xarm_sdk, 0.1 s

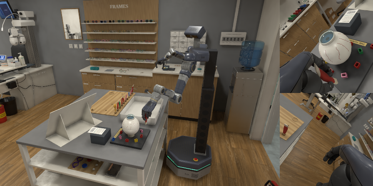R 430 -272 1131, 15 -2 -99, 98 -10 15, 54, tips 15 12 125, 24 81 125, 6 81 126, -10 41 66, -21 39 60. L 344 686 984, 6 -3 -100, -45 -89 0, 12, tips 15 -31 125, 24 -55 125, 7 -61 125, -10 -42 58, -22 -41 52. Base. Camera 25 1873 1688, 27 -89 -38, -96 -29 -2
right.set_servo_cartesian([430.0, -271.8, 1131.0, 171.2, 0.3, 84.1])
right.set_gripper_position(476)
right.move_thumb(14.6, 12.4, 124.7)
right.move_index(23.9, 80.8, 125.4)
right.move_middle(6.4, 81.4, 125.6)
right.move_ring(-9.7, 40.5, 66.5)
right.move_little(-21.0, 38.7, 59.9)
left.set_servo_cartesian([343.5, 685.7, 984.4, -179.8, -4.1, -27.1])
left.set_gripper_position(108)
left.move_thumb(14.8, -30.6, 124.5)
left.move_index(23.9, -54.5, 125.4)
left.move_middle(6.5, -61.2, 125.1)
left.move_ring(-9.8, -41.8, 57.7)
left.move_little(-21.9, -40.7, 52.4)
base.move(0.0, 0.0, 0.0)

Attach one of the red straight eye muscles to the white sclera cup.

right.set_servo_cartesian([429.8, -271.7, 1131.1, 171.2, 0.3, 84.1])
right.set_gripper_position(479)
right.move_thumb(14.6, 12.2, 124.7)
right.move_index(23.9, 80.4, 125.3)
right.move_middle(6.4, 81.9, 125.5)
right.move_little(-20.8, 38.7, 59.9)
left.set_servo_cartesian([340.8, 700.2, 968.7, -179.8, -4.0, -17.6])
left.set_gripper_position(0)
left.move_thumb(14.8, -37.6, 122.6)
left.move_index(23.1, -53.6, 124.7)
left.move_middle(5.5, -55.2, 123.1)
left.move_ring(-10.1, -42.5, 57.3)
left.move_little(-21.6, -40.6, 52.5)
